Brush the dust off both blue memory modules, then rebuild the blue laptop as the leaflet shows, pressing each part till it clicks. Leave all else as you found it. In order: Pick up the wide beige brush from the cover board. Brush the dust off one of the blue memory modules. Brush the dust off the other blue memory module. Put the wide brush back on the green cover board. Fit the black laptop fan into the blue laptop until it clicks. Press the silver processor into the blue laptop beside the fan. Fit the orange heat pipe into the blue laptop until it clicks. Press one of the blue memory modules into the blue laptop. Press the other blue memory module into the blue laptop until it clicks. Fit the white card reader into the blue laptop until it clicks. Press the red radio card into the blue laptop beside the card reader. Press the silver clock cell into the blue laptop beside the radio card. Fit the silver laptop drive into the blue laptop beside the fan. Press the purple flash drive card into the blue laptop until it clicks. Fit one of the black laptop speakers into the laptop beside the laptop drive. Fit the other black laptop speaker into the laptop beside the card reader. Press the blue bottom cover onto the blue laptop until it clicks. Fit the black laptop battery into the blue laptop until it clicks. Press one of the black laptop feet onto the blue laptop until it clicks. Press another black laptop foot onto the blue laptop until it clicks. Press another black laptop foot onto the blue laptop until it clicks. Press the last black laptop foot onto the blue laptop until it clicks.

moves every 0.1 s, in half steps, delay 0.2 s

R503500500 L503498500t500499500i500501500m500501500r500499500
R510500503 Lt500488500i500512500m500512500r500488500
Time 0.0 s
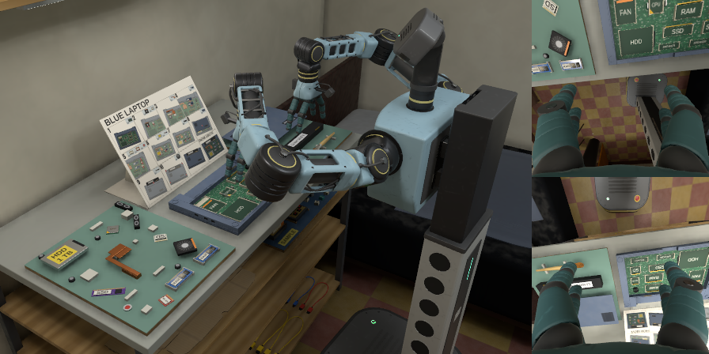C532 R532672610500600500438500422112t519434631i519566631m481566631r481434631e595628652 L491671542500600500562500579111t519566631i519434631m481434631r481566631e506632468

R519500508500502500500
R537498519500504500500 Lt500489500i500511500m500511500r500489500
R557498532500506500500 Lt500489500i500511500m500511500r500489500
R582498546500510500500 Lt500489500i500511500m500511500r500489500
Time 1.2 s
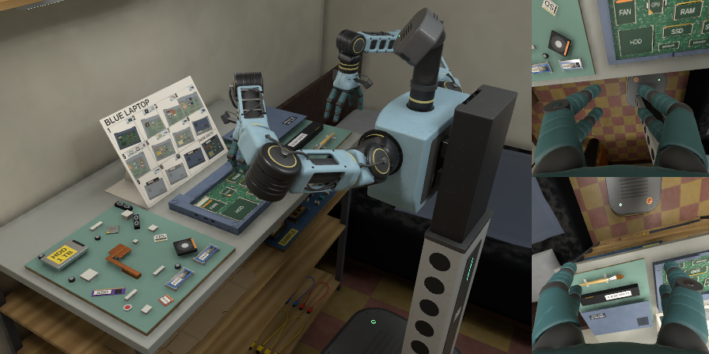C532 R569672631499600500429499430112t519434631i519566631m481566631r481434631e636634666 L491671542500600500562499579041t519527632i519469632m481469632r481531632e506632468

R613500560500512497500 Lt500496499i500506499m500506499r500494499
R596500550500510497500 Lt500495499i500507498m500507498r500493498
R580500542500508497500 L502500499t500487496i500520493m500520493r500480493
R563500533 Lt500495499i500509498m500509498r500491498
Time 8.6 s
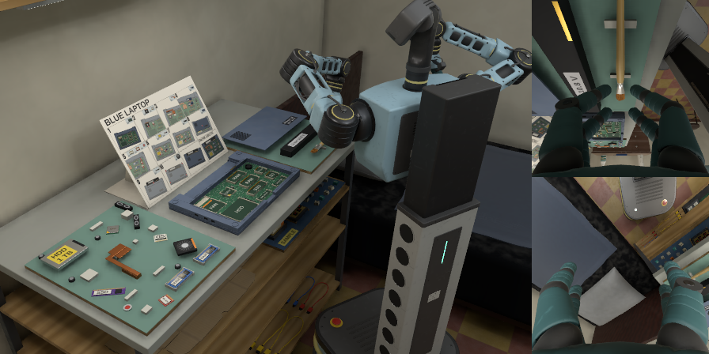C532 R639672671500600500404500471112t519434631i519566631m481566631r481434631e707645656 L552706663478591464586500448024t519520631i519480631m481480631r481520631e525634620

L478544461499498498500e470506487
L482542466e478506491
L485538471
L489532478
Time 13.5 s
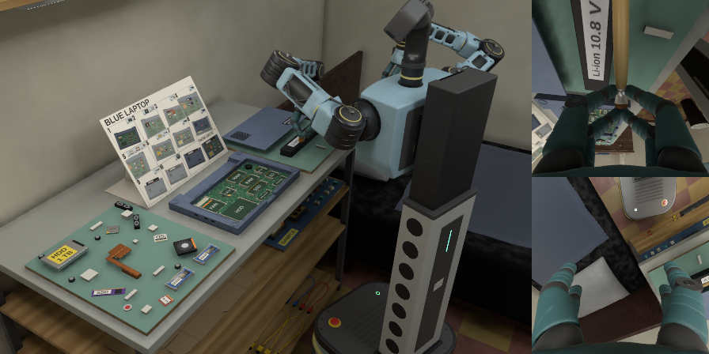C532 R614672686500600500414500449112t519434631i519566631m481566631r481434631e687645686 L529704649488591459596499471006t519512631i519490632m481495630r481506630e510630604

hold
hold
hold
hold
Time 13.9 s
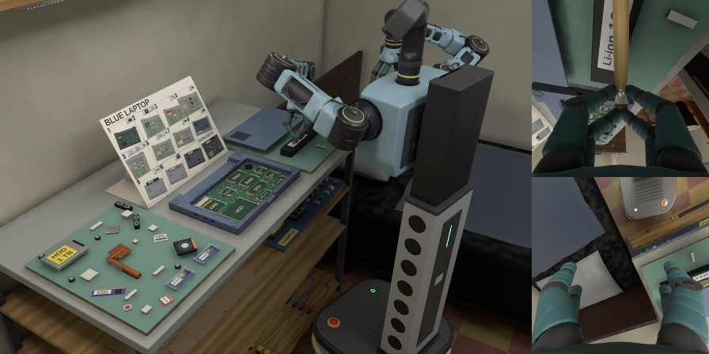C532 R611672687500600500415500447112t519434631i519566631m481566631r481434631e682645690 L527704647489591459596499473006t519512631i519490632m481495630r481506630e509630601

hold
L499488498
L500474493
L492464476
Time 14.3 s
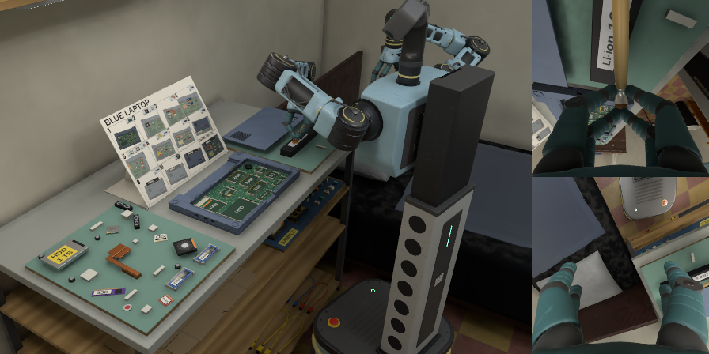C532 R611672687500600500415500447112t519434631i519566631m481566631r481434631e682645690 L527704648489591459596499473006t519512631i519490632m481495630r481506630e509630601

L481460452503502500500
L464468417506504498500
L447478384509506498500e435466381
L436488356512508496500e426472346
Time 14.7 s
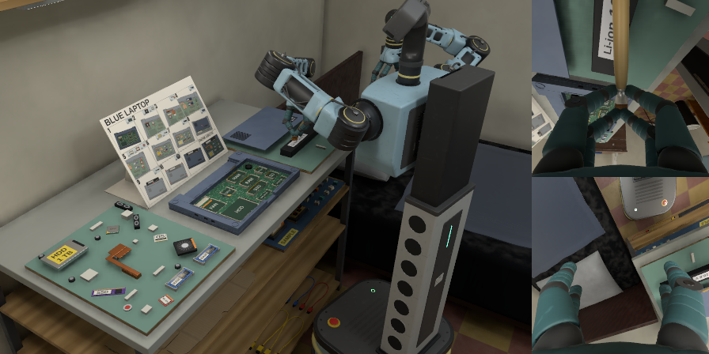C532 R612672687500600500415500447112t519434631i519566631m481566631r481434631e682645690 L525699643489591460596500473006t519512631i519490632m481495630r481506630e506626595

L428494339515510494500e430484318
L428496329517512492500e439502293
L428498326520514493500e457524274
L428500326520516493500
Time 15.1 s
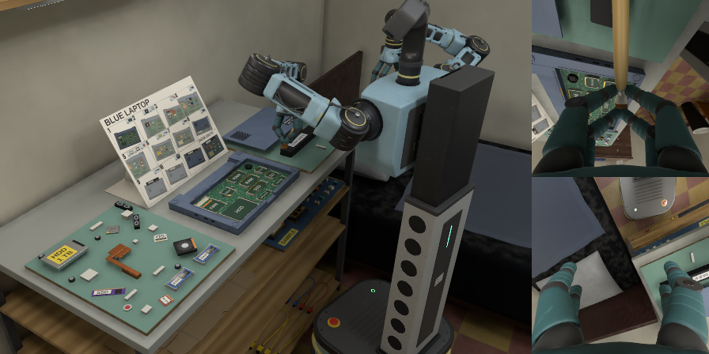C532 R611672687500600500415500447112t519434631i519566631m481566631r481434631e682645690 L513697618490595469595500467006t519512631i519490631m481495630r481506630e494623570

L430500328520516493500
L430502328518516491500
L429502330518514491500
L430502332517514492500e605684297
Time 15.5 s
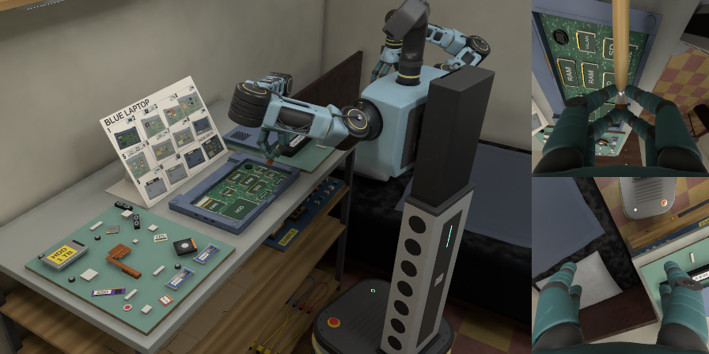C532 R611672687500600500415500447112t519434631i519566631m481566631r481434631e682645690 L503697595491598480592500461006t519512631i519490631m481495630r481506630e492633532

L430504332517514492500e636664332
L432504334514514492500e647618366
L434502337512512493500e644566396
L442502351511512494500e628526421
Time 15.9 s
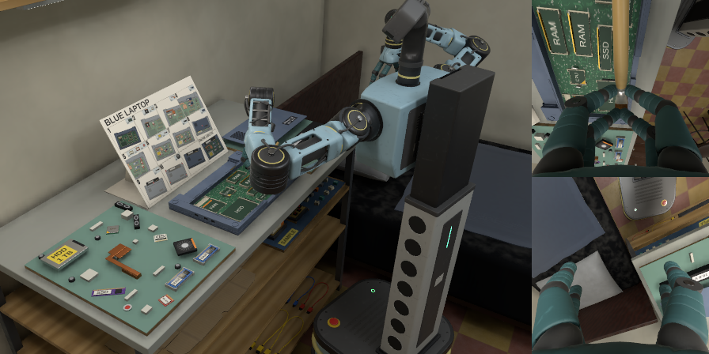C532 R611672687500600500415500447112t519434631i519566631m481566631r481434631e682645690 L492697572496600492588500453006t519512631i519490631m481495630r481506630e510659504

L448502369511510494500e603502444
L456504393508508497500e578488461
L465506414505506496500e557478472
L474510439e537476482
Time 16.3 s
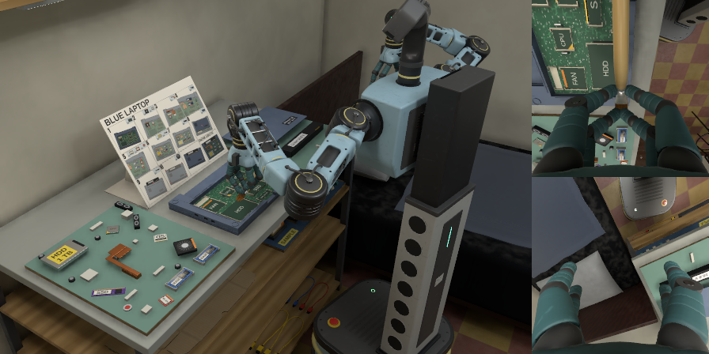C532 R611672687500600500415500447112t519434631i519566631m481566631r481434631e682645690 L483698550500600500586500448006t519512631i519490631m481495630r481506630e527663493

L484512459e526474485
L491510479e512486493
Le508490494
hold
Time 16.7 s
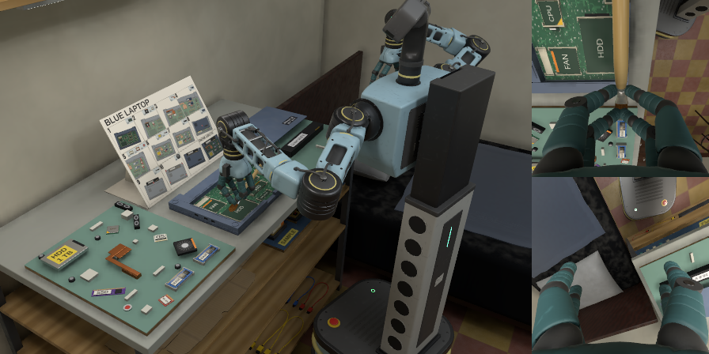C532 R611672687500600500415500447112t519434631i519566631m481566631r481434631e682645690 L480700544501600500585500447006t519512631i519490631m481495630r481506630e532659490

hold
hold
hold
hold
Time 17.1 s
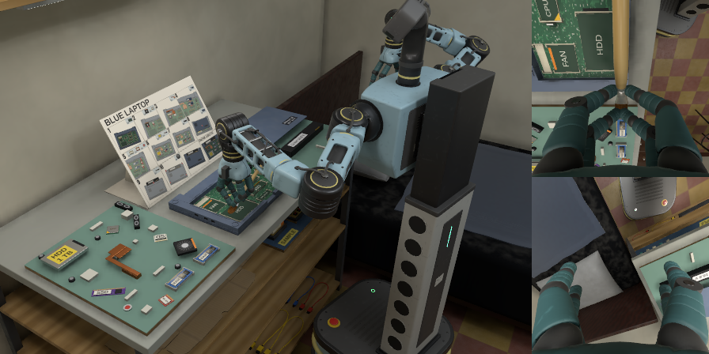C532 R611672687500600500415500447112t519434631i519566631m481566631r481434631e682646691 L480700544500600500585500447006t519512631i519490631m481495630r481506630e532659490

hold
L503500500
L504500502
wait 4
L494500489503500500500
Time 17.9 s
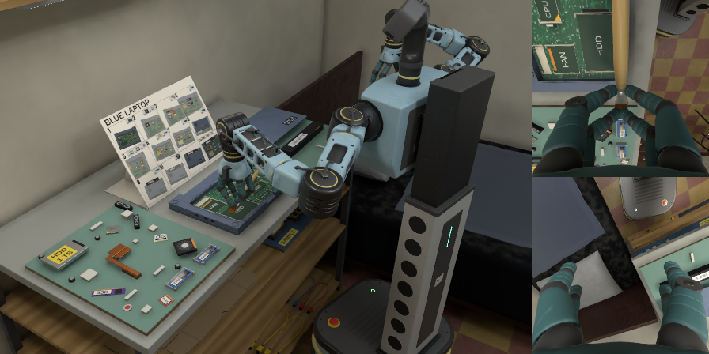C532 R611672687500600500415500447112t519434631i519566631m481566631r481434631e682646691 L480700544500600500585500447006t519512631i519490631m481495630r481506630e532659490

L487502477504500499500
L476504455506500498500
L463508435506500495500
L448512409508500494500e516506495
L437514390509500496500e509506498
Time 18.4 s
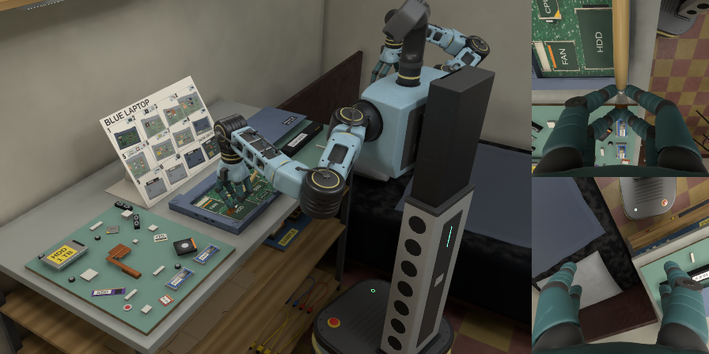C532 R611672687500600500415500447112t519434631i519566631m481566631r481434631e682646691 L477701539501600502585500447006t519512631i519490631m481495630r481506630e534659490

L429516373511500494500e498504501
L424518367509500496500e488500504
L425518364509500496500e472496509
L427518370509500496500e458496514
